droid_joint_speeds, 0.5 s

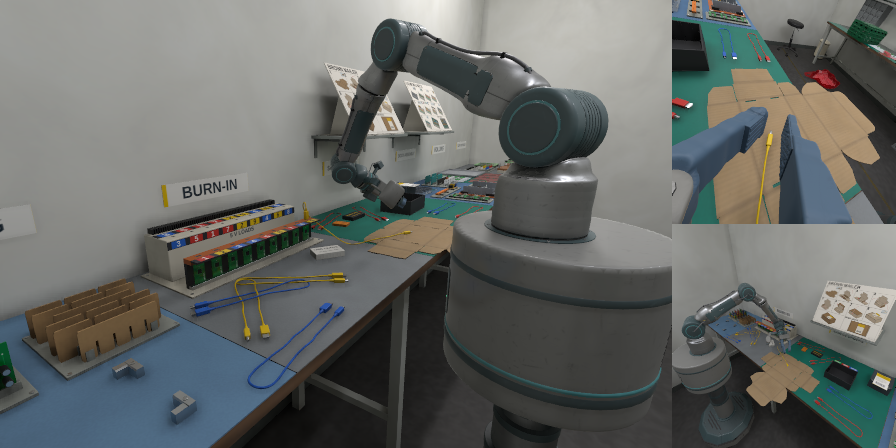R joints 22 58 91 -65 70 -33, 469 -400 921, -47 -73 -50, -84 54 1, 22. Torso joints 244. Base. Camera -16 713 1177, 54 -80 -27, -83 -56 0

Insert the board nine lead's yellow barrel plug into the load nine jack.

[0.04, 0.36, -0.20, -0.17, 0.08, 0.03, 0.76, 0.000, 0.000, 0.000, 0.000]
